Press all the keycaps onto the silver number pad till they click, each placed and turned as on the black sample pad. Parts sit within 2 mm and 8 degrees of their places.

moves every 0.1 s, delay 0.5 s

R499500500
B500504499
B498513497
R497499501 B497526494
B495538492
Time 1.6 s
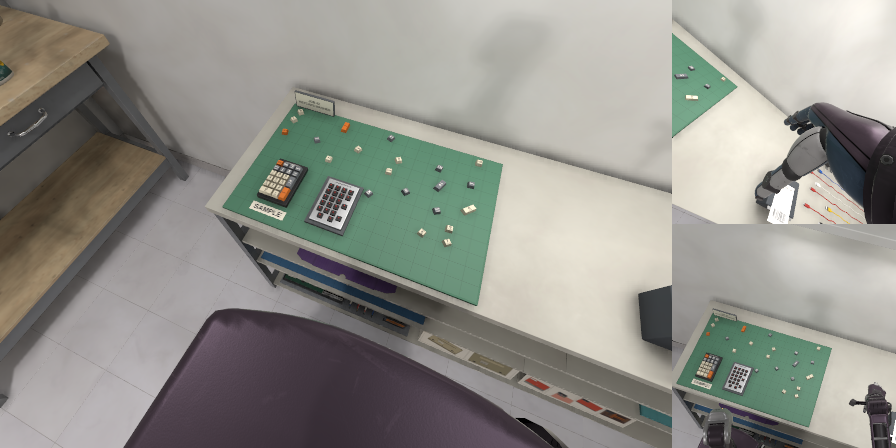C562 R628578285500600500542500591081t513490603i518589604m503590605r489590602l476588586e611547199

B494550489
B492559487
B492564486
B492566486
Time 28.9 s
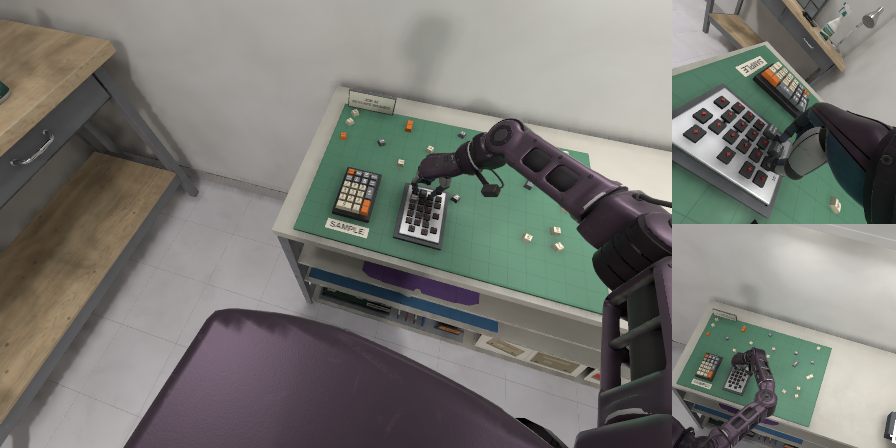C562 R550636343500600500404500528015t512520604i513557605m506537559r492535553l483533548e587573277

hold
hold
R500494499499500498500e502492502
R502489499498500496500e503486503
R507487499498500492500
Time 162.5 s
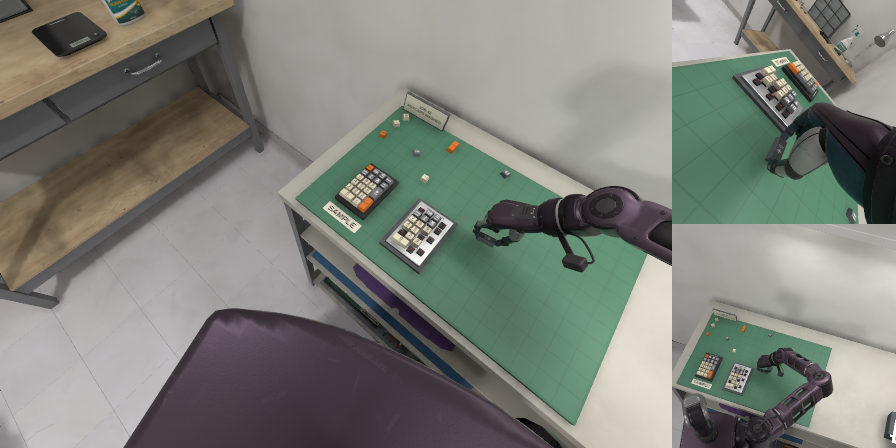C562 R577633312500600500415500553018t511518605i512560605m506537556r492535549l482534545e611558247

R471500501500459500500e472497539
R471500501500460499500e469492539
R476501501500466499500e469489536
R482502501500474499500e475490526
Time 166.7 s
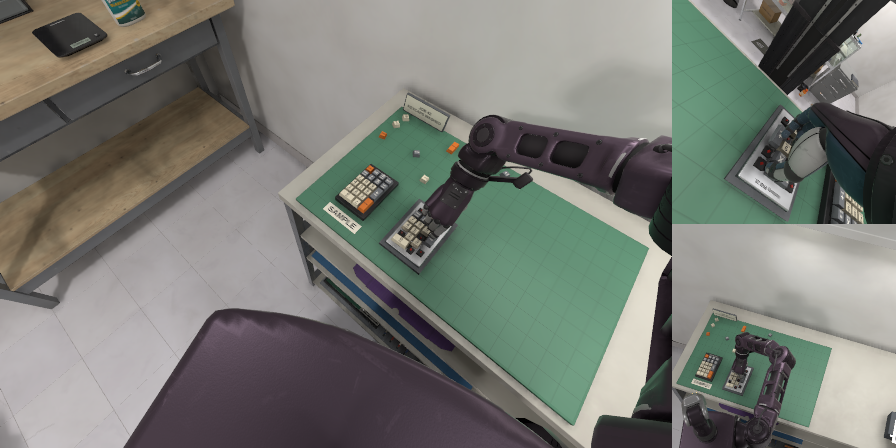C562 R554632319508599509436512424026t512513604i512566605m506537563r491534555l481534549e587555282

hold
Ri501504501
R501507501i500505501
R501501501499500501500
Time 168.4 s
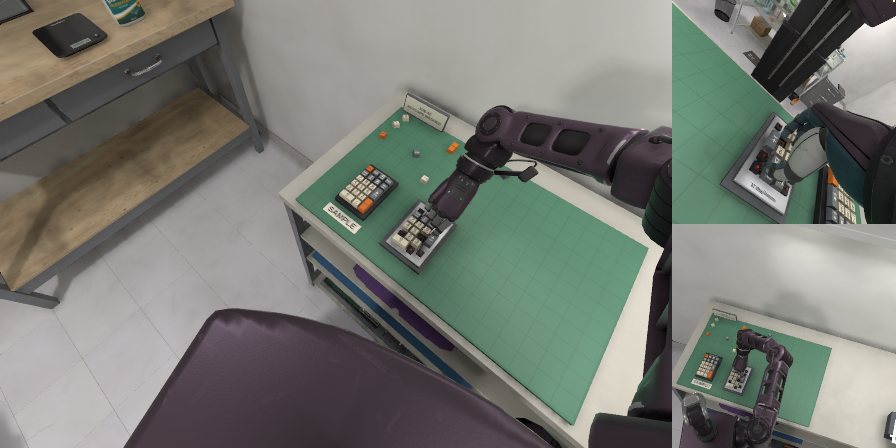C562 R554629319500600500435500424026t512513604i513566606m506537563r491534555l481534549e584554284

B509521566
B508520564
B506517553
R500499498500500500500 B505512539
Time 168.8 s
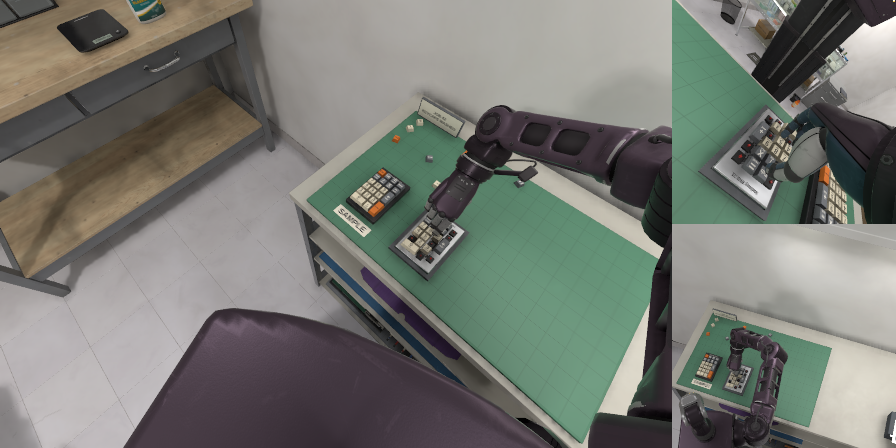C562 R553629319500600501435501424026t512513604i513566606m506537563r491534555l481534549e585554283

R499499498 B503505519
hold
hold
hold
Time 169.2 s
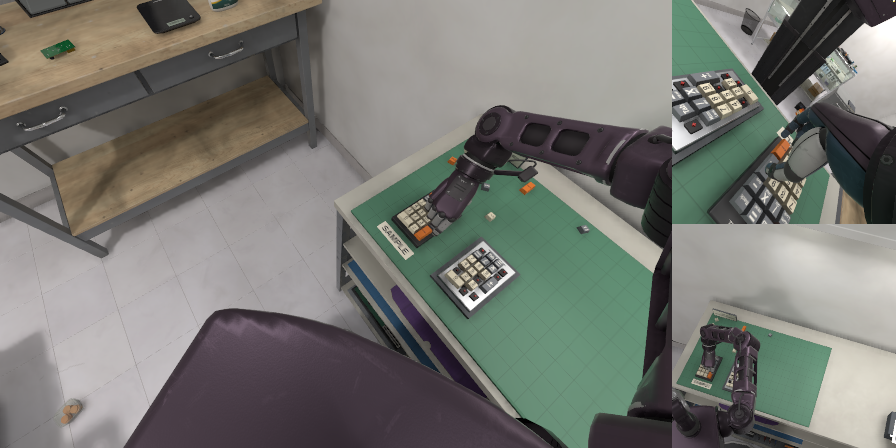C562 R554629318500600500435500424026t512513604i513566606m506537563r491534555l481534549e585554283

hold
hold
R502500502500506500500t501505501i500495500l501499502
R508500503500514500500
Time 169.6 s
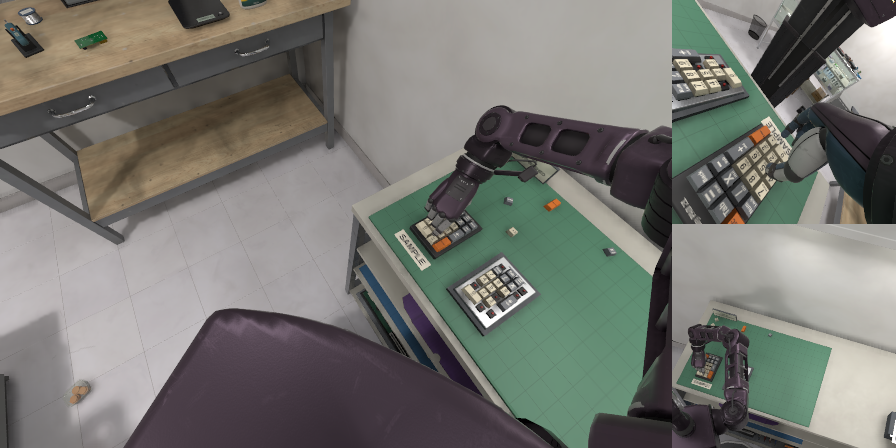C562 R554629318500600500435500424026t512513604i513566606m506537563r491534555l481534549e584554284

R514501506500525500500i500494499
R518502508500533500500t500505500i500494500e517502486
R521502510500538500500t500502499i500497499
R522501511500539500500t500506498i500494499m500500498r500500499l500500498
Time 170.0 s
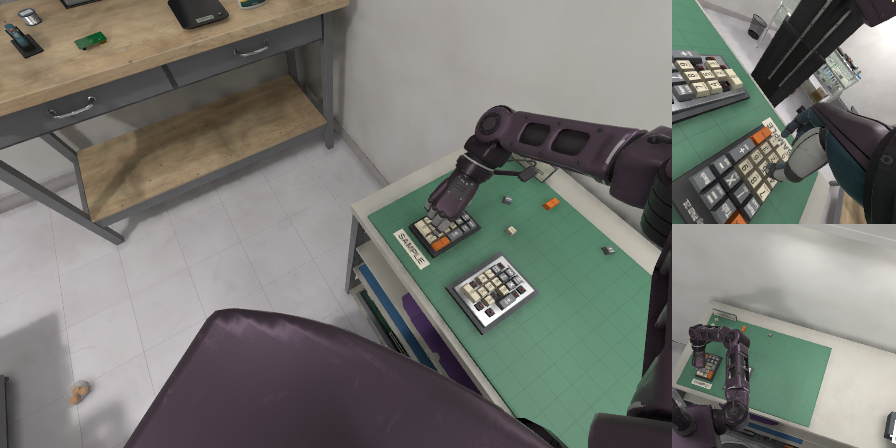C562 R554629319500600500435500424026t512513604i513566606m506537563r491534555l481534549e584554284

R522501511500540500500t500503499i500498499m499500500r501500500l500500499e522507475
R521502510500539500500t500506499i500495499m500500498r500500498l500500499e521510474
R522502510500539500500m500500497r500500498l500500498e520509473
R522502510501539500500e517501478
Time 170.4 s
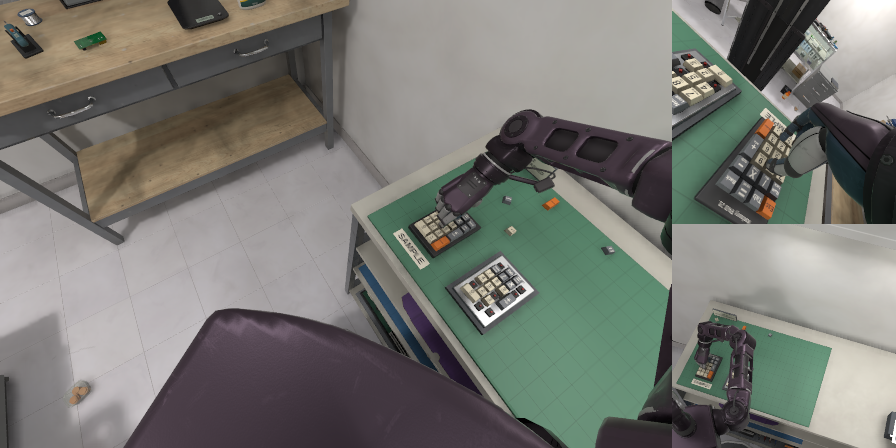C562 R559630322500600500413500450016t513519605i513559605m506537563r491534555l482533550e589555280

R521501511501539500500t500499501i500502501m500500502r500500502l500500501e514495481
R521501511501538500500t500496501r500500502e512494483
R521502511500539500500i500503501e511498482
R522502510500539499500r500500501
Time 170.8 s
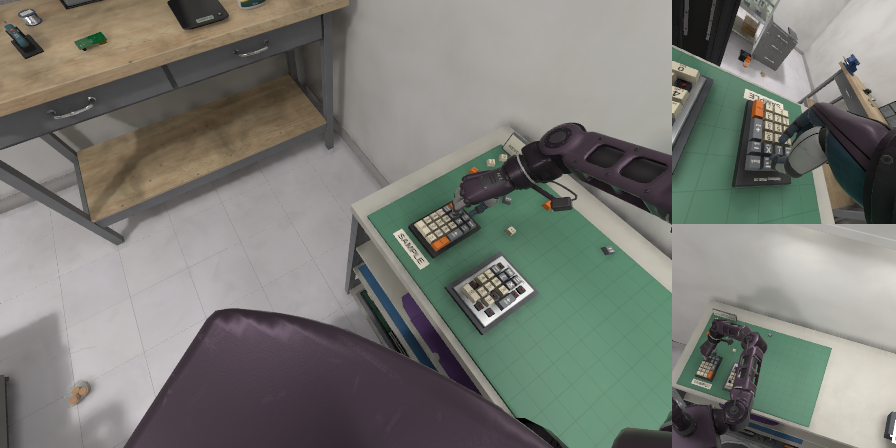C562 R568631326500600499400500501009t513524603i513555604m505537561r492534554l482533549e597557272

R521502510500539499500
R521502510501538499500e503486497
R521502511501539500500e499482504
R520503511500538500500
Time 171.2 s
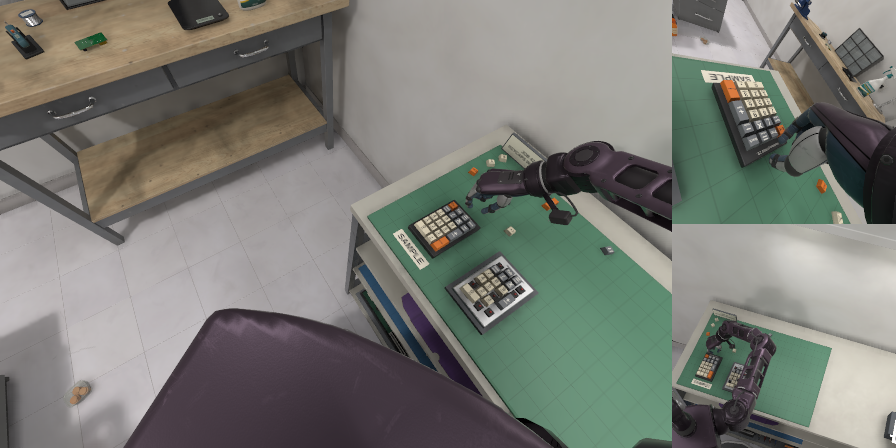C562 R577632331499600500414500550010t513524604i513555605m505536562r492534555l482533549e602556264

R514502508500529500500e486473523
R510500505500519500500e487479519
R506500503500513500500e491488512
R506500502500511500500e499499501
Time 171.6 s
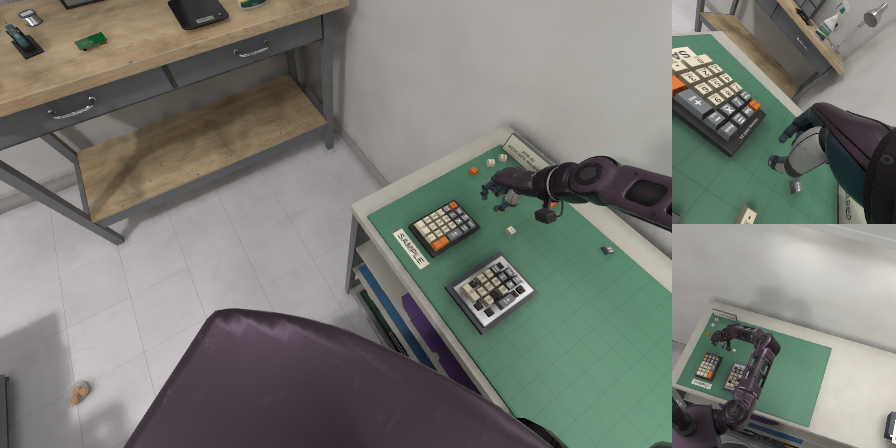C562 R586633335500600500450500587012t513522604i513556605m505537562r492534556l482533550e605553261

R505500503500512499500
R506500503500512499500
R508501505500515499500
R513502507500524500500
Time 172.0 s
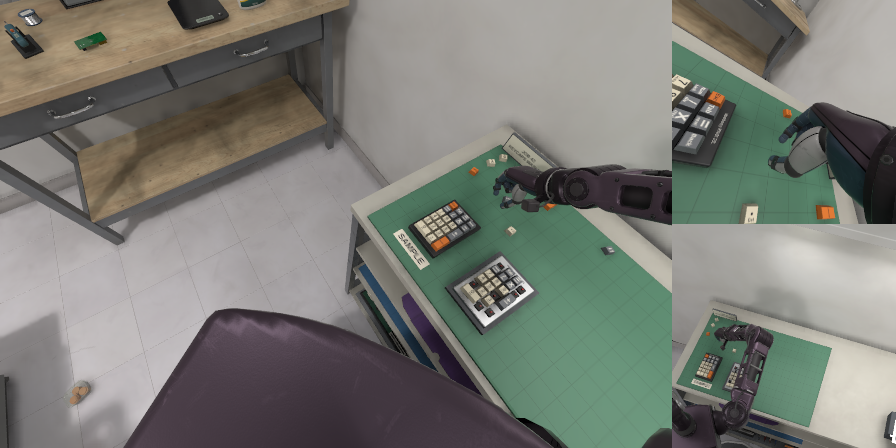C562 R591634337499600500483500599012t513522604i513556605m505537562r492534556l482533550e601544267

R518502509501531500500e505529491
R517501508501529499500e502524494
R512501505501521499500e499514500
Re498504503
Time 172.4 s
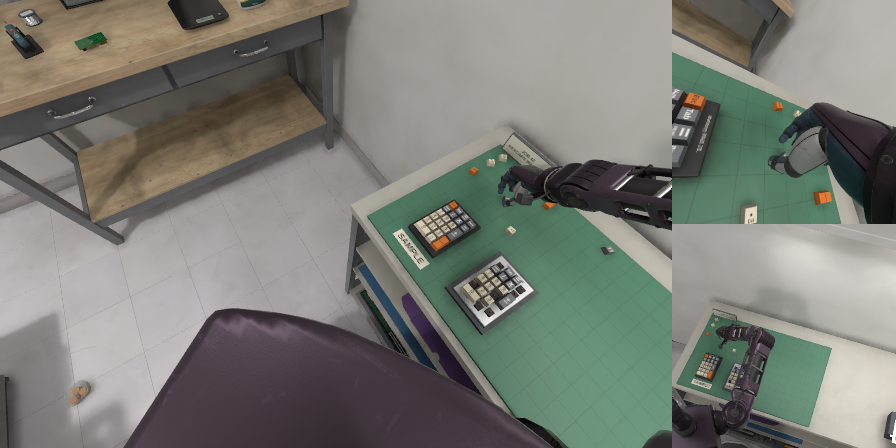C562 R594634339499600499498501600012t513522604i513556605m505537562r492534556l482533550e601546266

hold
hold
R499499500500500500500
hold
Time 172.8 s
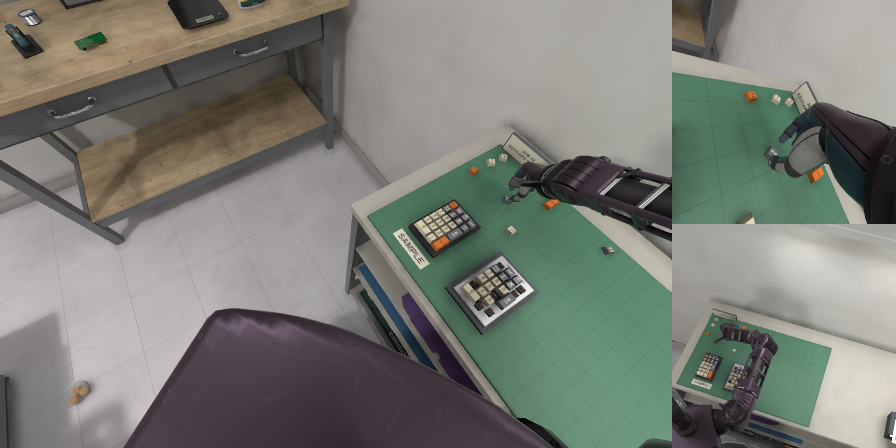C562 R600635342500600500533500594012t513522604i513556605m505537562r492534556l482533550e603555263

R499499500
hold
hold
R499509499500499500500
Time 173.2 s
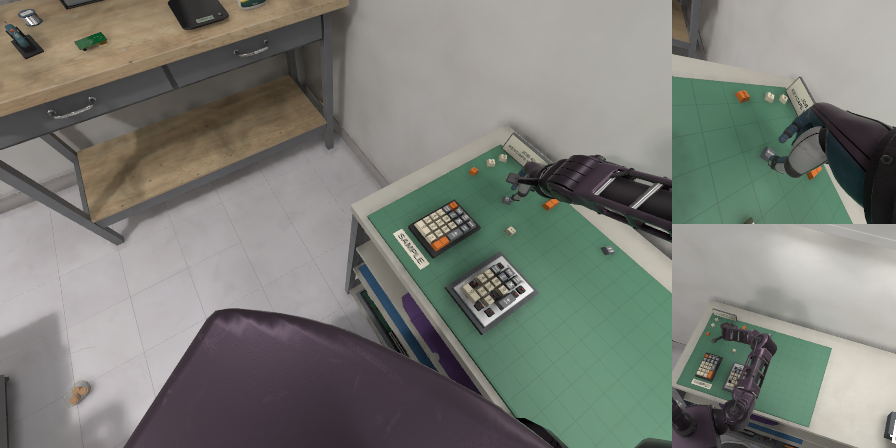C562 R601636342500600500538500592012t513522604i513556605m505537562r492534556l482533550e603556264

R500518500500498500500
R500520500
R500512501500499499500t500505500i500496500
R499505500
hold
Rt500504500i500496500
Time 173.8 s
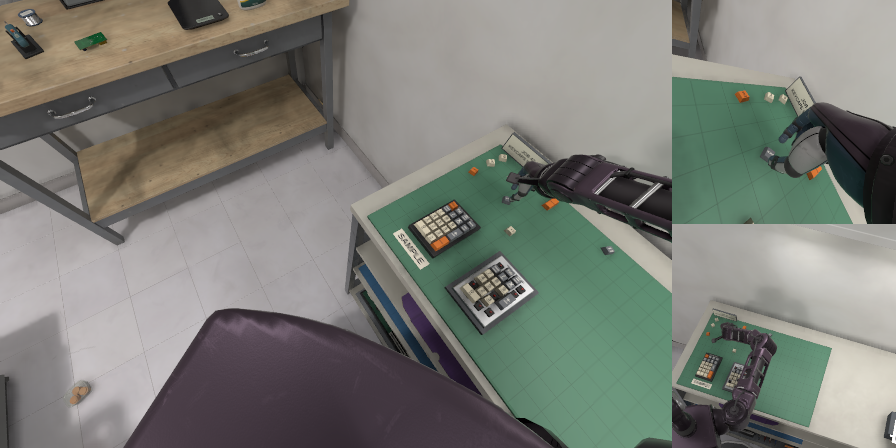C562 R601636342499600500539500592012t513522604i513556605m505537562r492533556l482533550e602556264

R499500499i500496500
Rt500499500i500499500
Rt500504498i500496498m500500499r500500499
Rt500505498i501495498m500500497r500500497l501500498
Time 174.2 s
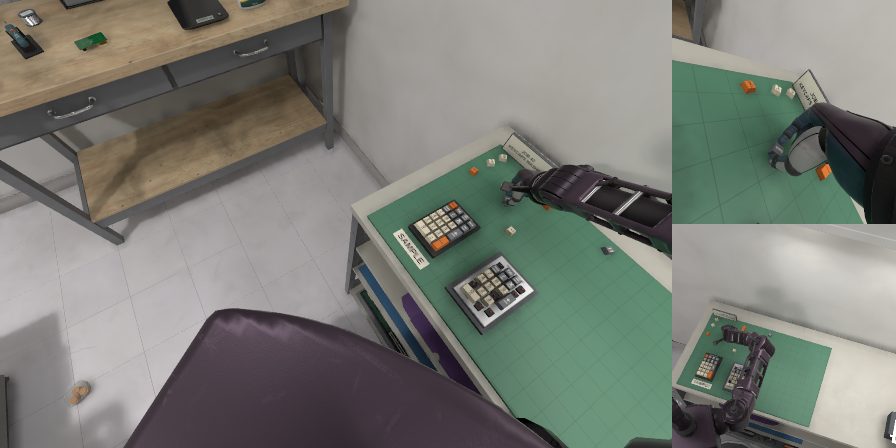C562 R601642343500600500537500593007t513525604i513554605m505537562r492534556l482533550e601560265

Rt500507498i501494498
Rt500506499m500500497
R498494500m500500497r500500498l500500498
R499486500r500500498
R498482497500496500500m500500498l500500498
R498487492500491500500
R496494485500482500500
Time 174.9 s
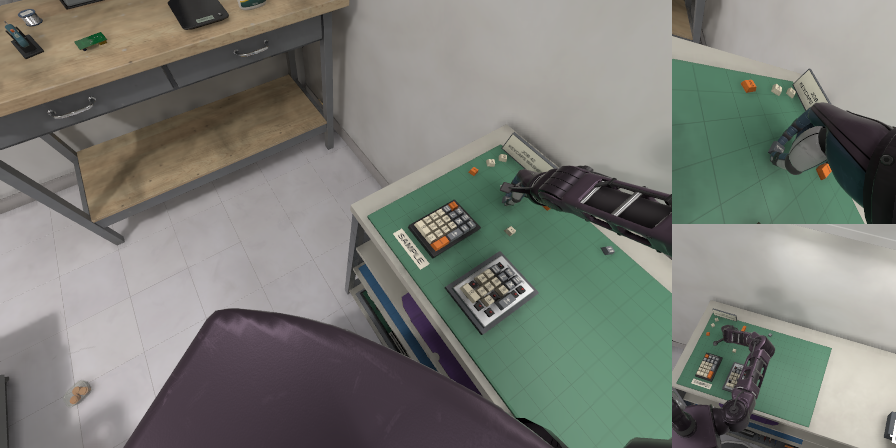C562 R601642343500600500537500593004t513528604i513551605m506537560r492533553l482533548e601561265

R494496478500472500500m500500499r500501499l500501499e513494478
R494496474499467500500e513493476
R495496474500468500500e511494478
R495496477500470500500e509502480
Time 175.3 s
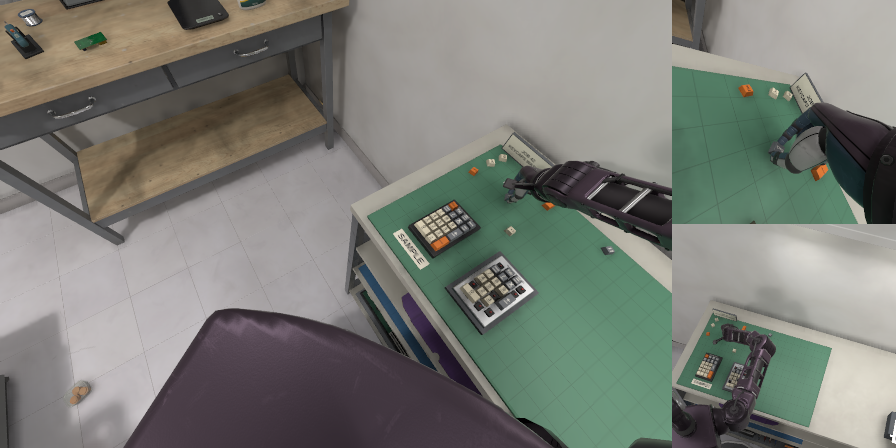C562 R601639343500600500537500593004t513528604i513551605m506537557r492533551l482533546e602558264

R494497476500468500500
R493496473500465501500
R493495470500463501500
R493495470500462501500
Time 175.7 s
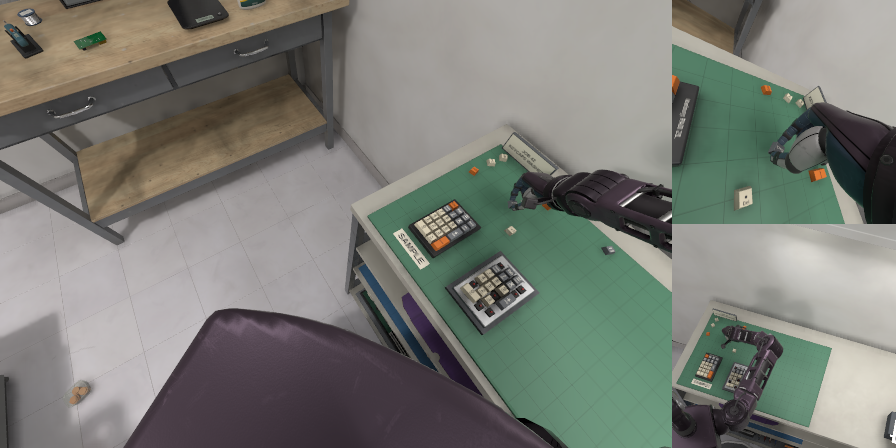C562 R600636335500600499504501600004t513528604i513551605m506537556r492534550l482534545e607555257

R492495471500461501500
R492496470500461501500e501504495
R493496470499462500500e500502497
R493495470499462500500
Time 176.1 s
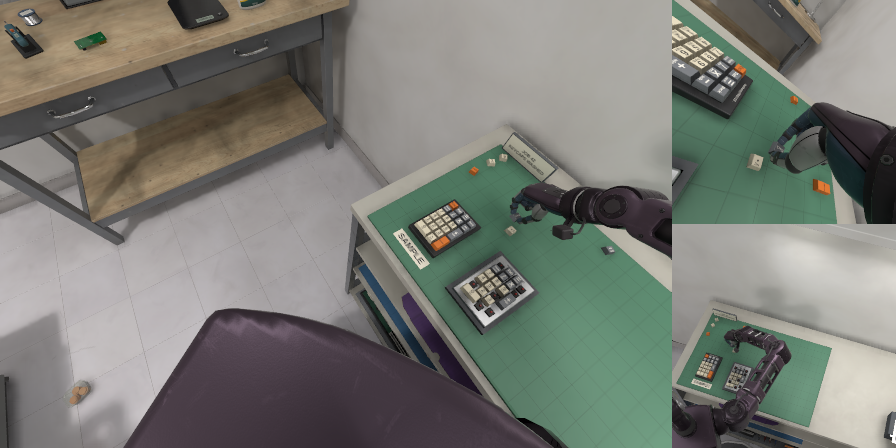C562 R598635326501600500463501593004t512528604i513551605m506537556r492534550l482534545e610558248

R493496470499461500500
R493496470499461500500e500497504
R493498470499461500500e500495506
R493498470499462500500e500492506
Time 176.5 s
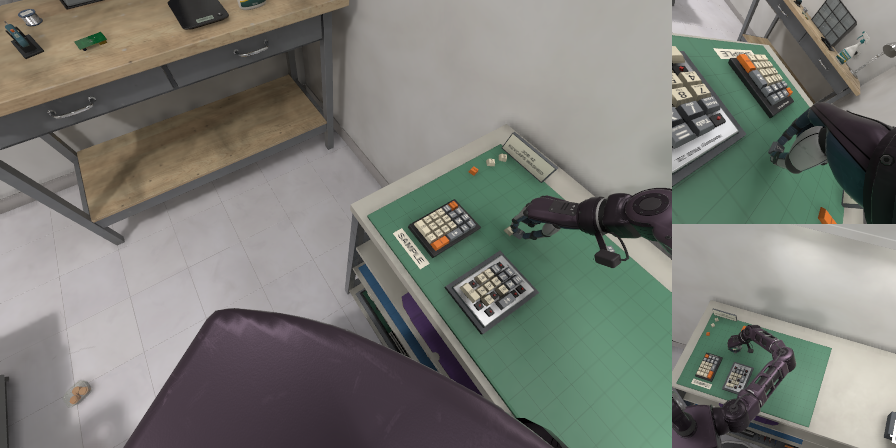C562 R596634315500600501422500563004t512528604i513551605m506537556r492534550l482534545e611563242

R493499470499462500500e500488507
R494499470499462499500e500482510
R495501475499467499500e499482512
R496502481499476499500e499487509
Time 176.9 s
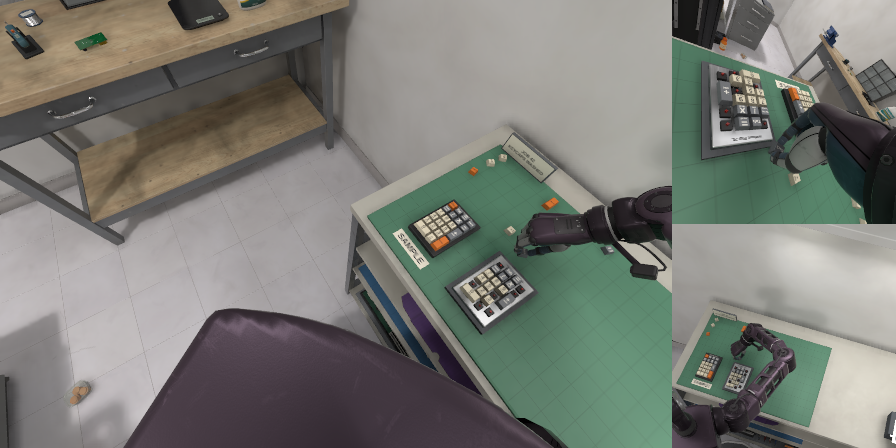C562 R594632303500600501401500517004t512528604i513551605m506537556r492534550l482534545e611563242

R497502489498486500500e499494505
Rt502506498r500501499e499498504
hold
hold
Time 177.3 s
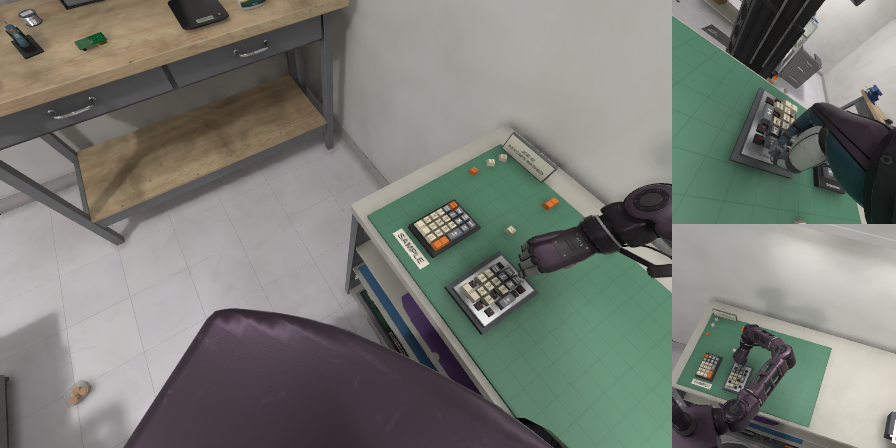C562 R592632292500600501405500468004t512528604i513551605m506537556r492534550l482534545e611558244

hold
hold
hold
R499504500
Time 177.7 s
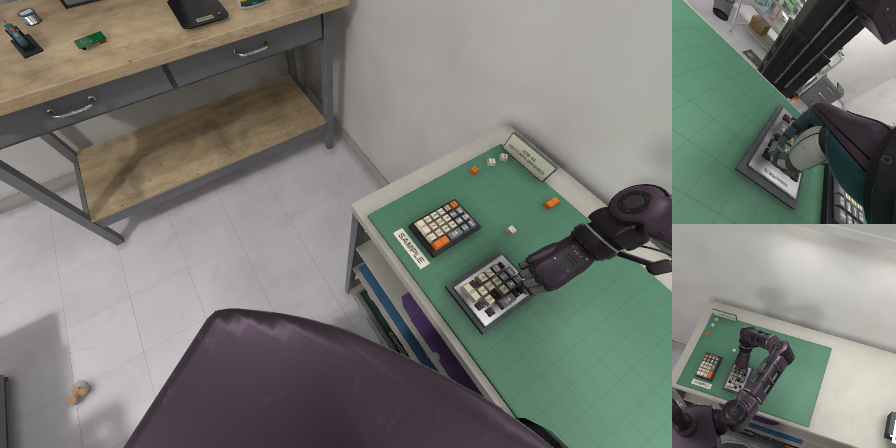C562 R591632287499600500415499447004t513528604i513551605m506537556r492534550l482534545e611555246

R499507500501500499500
R499508500t500505499
R499506500t500504499i501496499
Rt500501500i500499500
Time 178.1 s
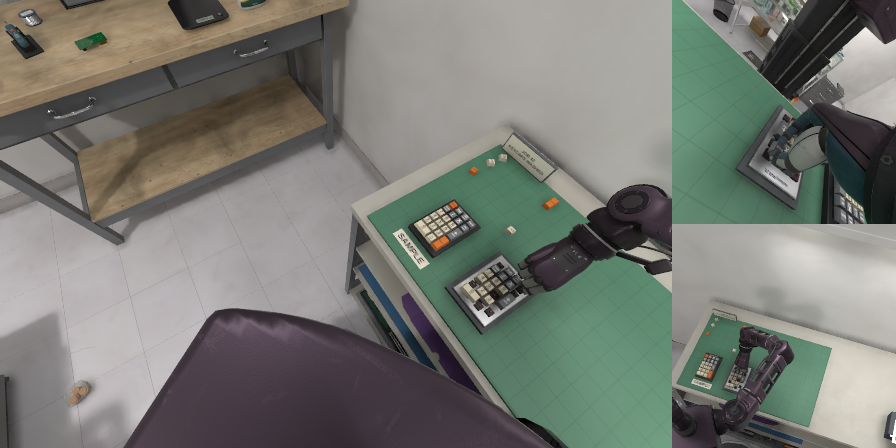C562 R591633287499600499415499447004t514528604i513551605m506537556r492535549l482534545e611555247

R499502500t500499500i500501500
Rt500497500i499503500
Ri500503500
hold
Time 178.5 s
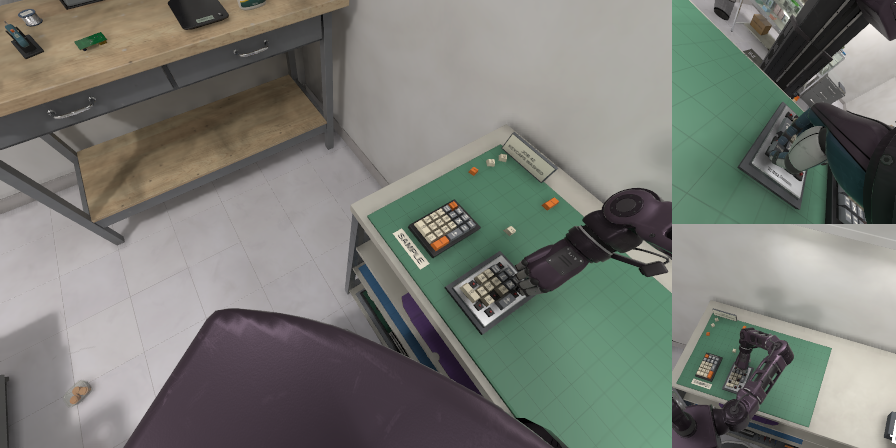C562 R591635287500600500415500447004t514528604i513551605m506537556r492535549l482534545e611556247

Rt500498500m500500502r500500502l500500501
Rt500498500i500501500m500501503r500499504l500499503
hold
Rm500500502
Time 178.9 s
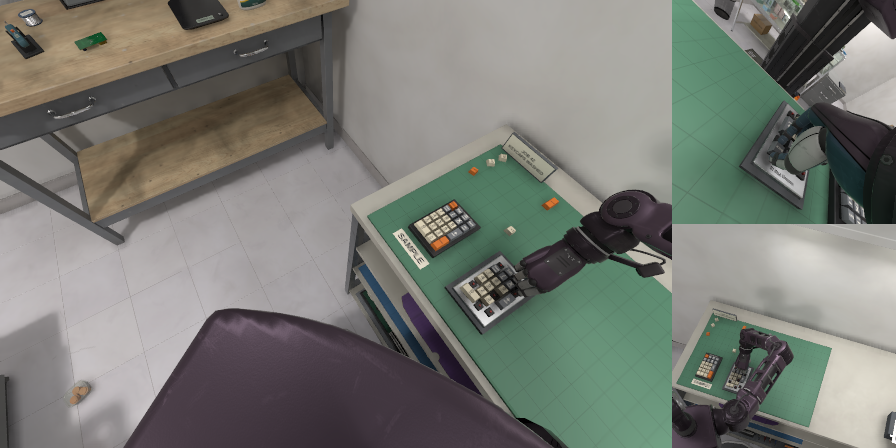C562 R591636287500600500415500447007t514526604i513553605m506537556r492535549l482534545e610557247

Rl500500501
hold
R499496500500500499500i499501500m500500501
R500490501501500497500
R503487503503500495500m500500501r500500501l501500501
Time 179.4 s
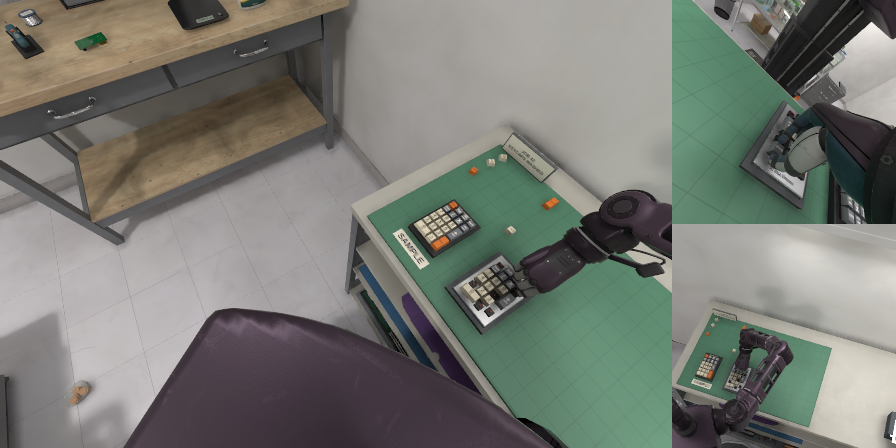C562 R591636287500600500415500447010t513523604i513555605m506538558r492534553l482533547e610557247

R507490506505500492500t499499500m500500502
R507496506505500492500r500500502l500500501
R504500504
R501504501l500500501
R499507500
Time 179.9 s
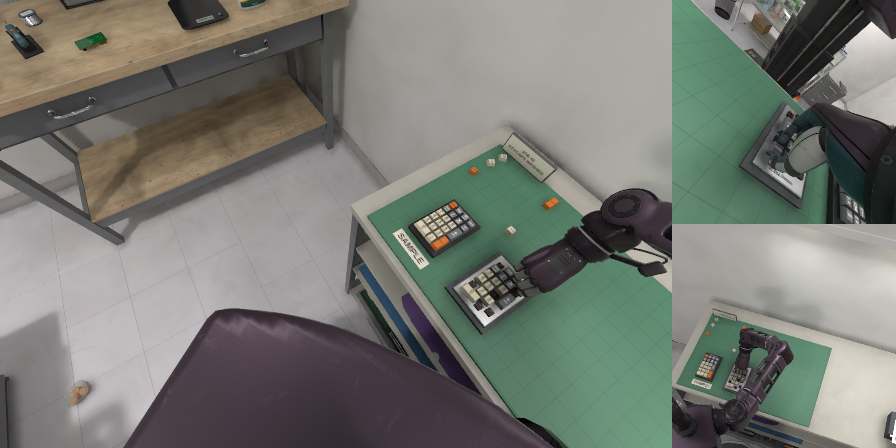C562 R591635287502600501415502447011t513523604i513556605m506537560r492534553l482533548e611556247

R499508500m499500501
R499508500
R500508500i500502501
Ri500504501
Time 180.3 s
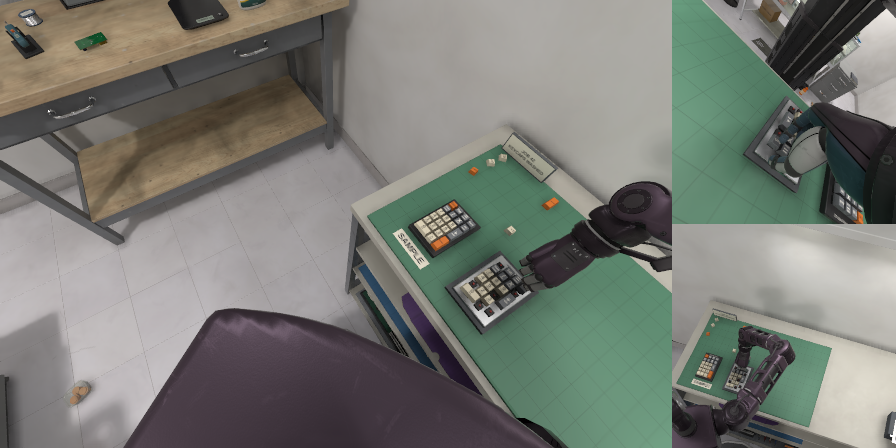C562 R594633290510599506416512447012t513522604i512556605m506537561r492534555l482533549e611553245

R501507501i500505502
Ri499506502
Ri499506502
R501506501i499507502
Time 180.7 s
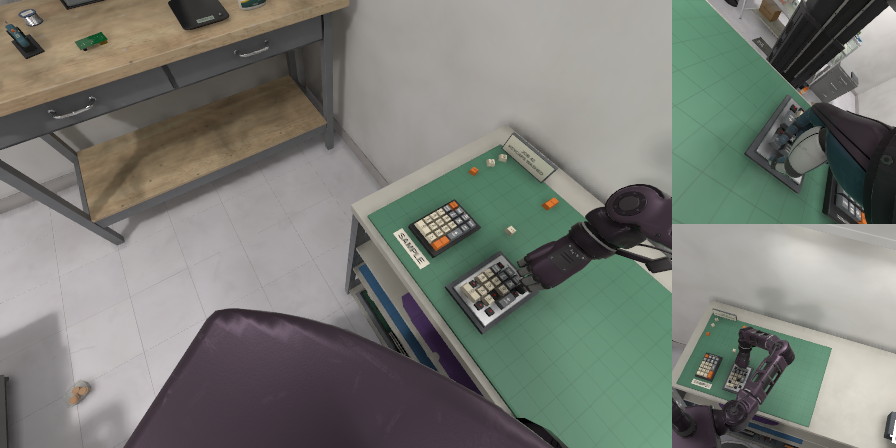C562 R594634290510599506416512447011t513522604i513554604m505537562r492534555l482533550e612555246

R501499501i499508502
R501493502501501499500i499509502
R500492506500506501500i499508502
R498494513499514502500i499502501e498497506
R496498522499525502500i500497499
R495499531499534502500i500495499
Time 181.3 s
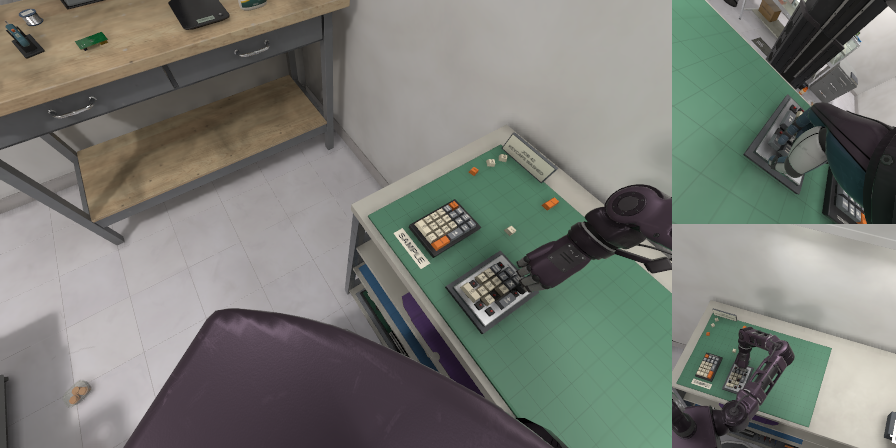C562 R594634290510599506416511447010t512522604i513553604m505537562r492534555l482533550e612555247

R495500535500539503500
R496500536500540503500
R496500535501540503500e499503504
R495500535501540503500e499501504
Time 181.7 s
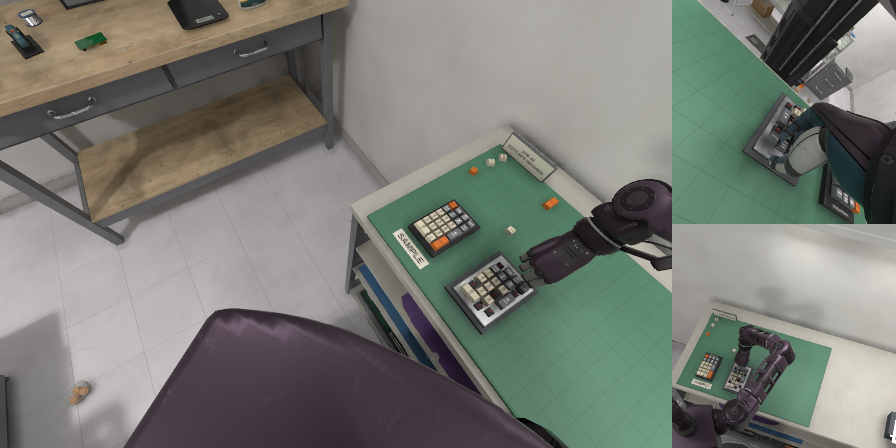C562 R594632292509599505412510454015t512522604i512562607m505537562r492534555l482533550e611554246

R495500536502540502500e499500503
R495500536502540502500e498498505
R495502535502540502500e497496508
R495501535503541502500e497494508
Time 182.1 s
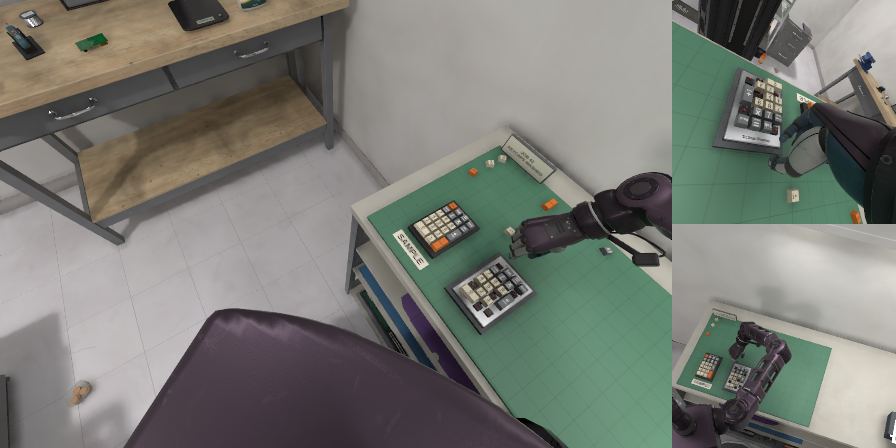C562 R593633304507600500400507500013t512522604i512558606m505537562r492534555l482533550e610557249

R495501535502541501500e495493513
R495501534502539500500e491485520
R495500526501529500500e489483524
R496499518501520500500e490483520
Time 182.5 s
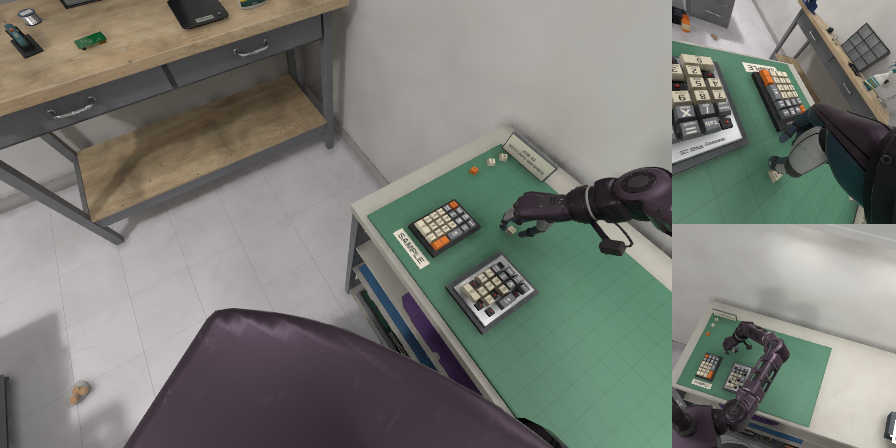C562 R591633318503600498414504551013t512522604i512557606m505537562r492534555l482533550e609556252

R497500511501513500500
R497500510501512499500
R498499509500511499500
R498499510500512499500e485484520
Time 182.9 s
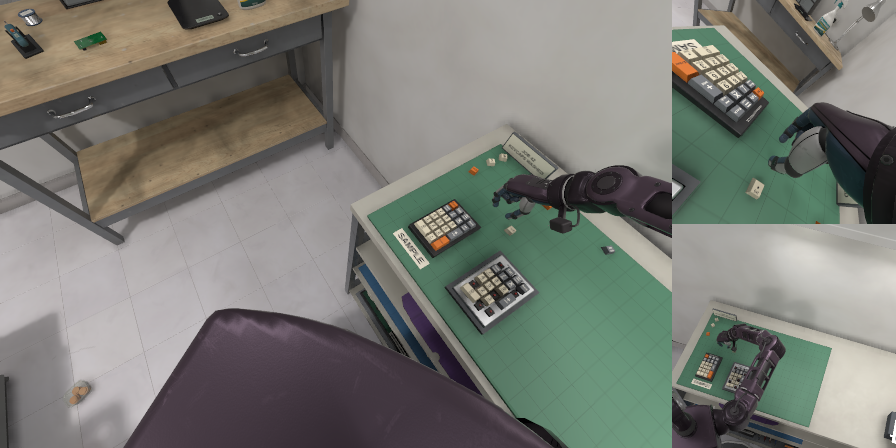C562 R590634331500600498452501588013t512522604i512557606m505537562r492534555l482533550e606553258

R497500510500512500500e491496512
R496501513500515500500e498509503
R497501516500519500500e503521498
R499499519501522499500
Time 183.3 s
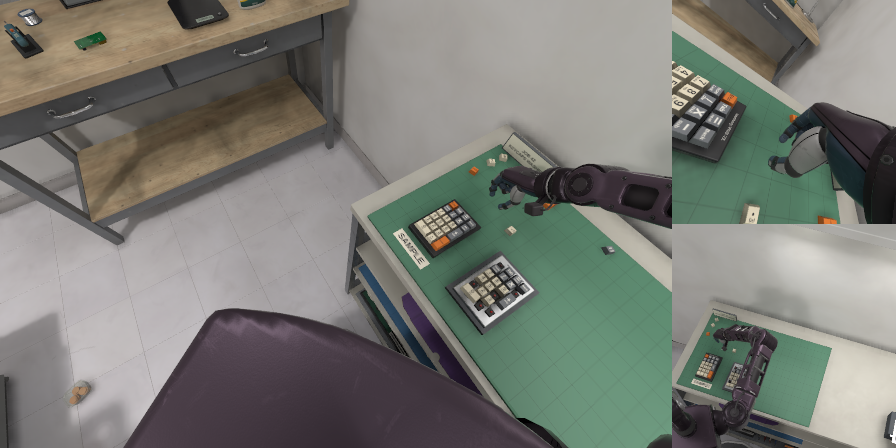C562 R589634337499600500473500596013t512522604i512557606m505537562r492534555l482533550e602547265

R498499522501525499500e498529502
R497500528501531500500e489528511
R496501532500536500500e477524524
R495501535500540500500e465519535
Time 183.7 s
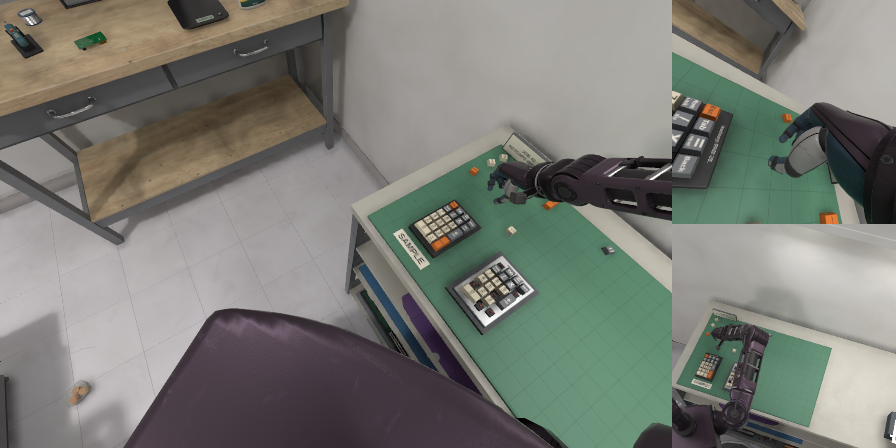C562 R588634341500600499488501599013t512522604i512557606m505537562r492534555l482533550e598544271

R494501533500537499500e460517535
R495501526501530499500e463513529
R496500516501520499500
R498499507
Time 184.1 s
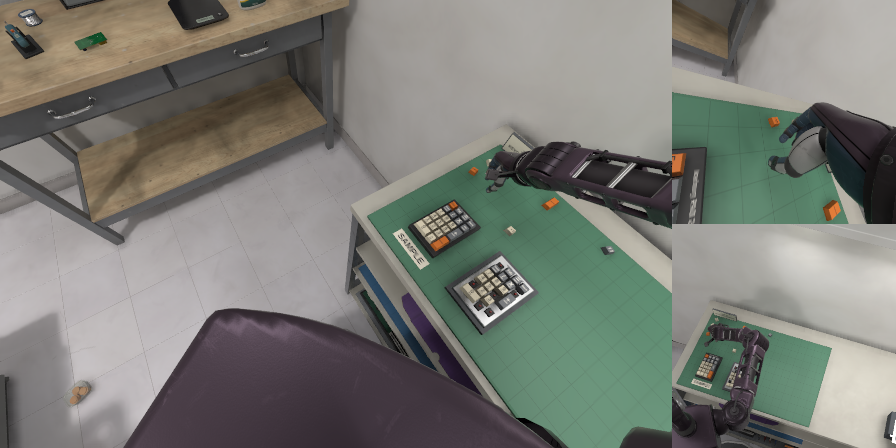C562 R587635350500600499521501598013t512522604i512557606m505537562r492534555l482533550e597555272

R498500502500503500500
hold
hold
hold
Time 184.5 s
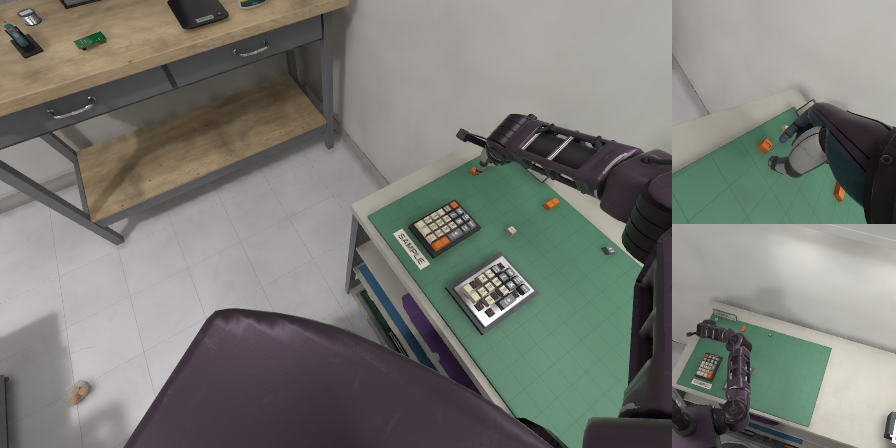C562 R586635362499600499564501577013t512522604i512557606m505537562r492534555l482533550e584561283

hold
hold
R500509500
R500518500
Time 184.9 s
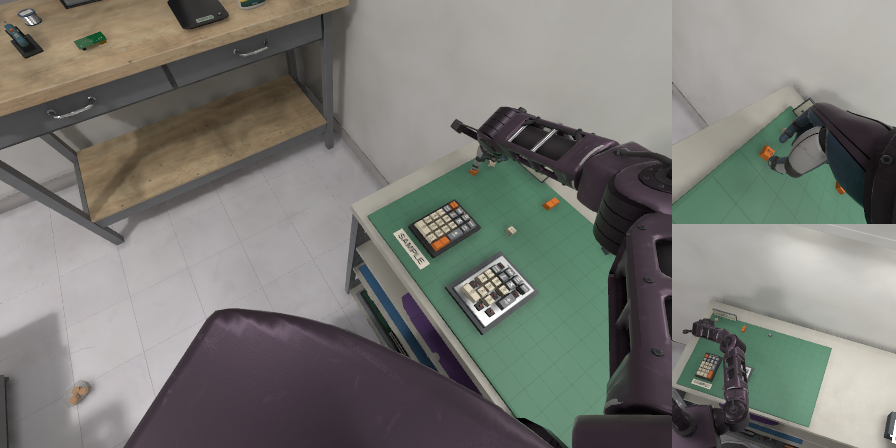C562 R586635364499600500571501571013t512522604i512557606m505537562r492534555l482533550e580562286

R499519500
R499512500t500504500i500494500
R499505500
R499502499i501493499
Rt500503500i501493499
Rt500503500i501494500
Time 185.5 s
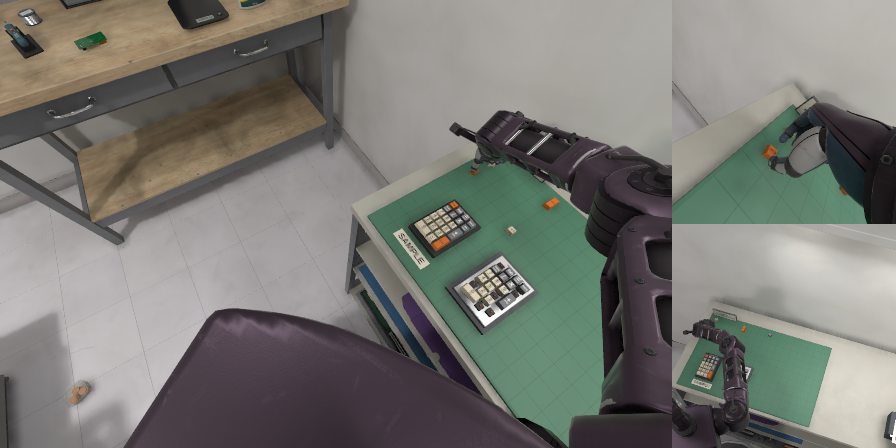C562 R586639364499600500570501571013t512522604i512557606m505537562r492534555l482533550e578565287

Ri500497499
Rt501505498i501495498m500500497r500500498l500500498
R499500500
Rt501508498i501492498r500500497
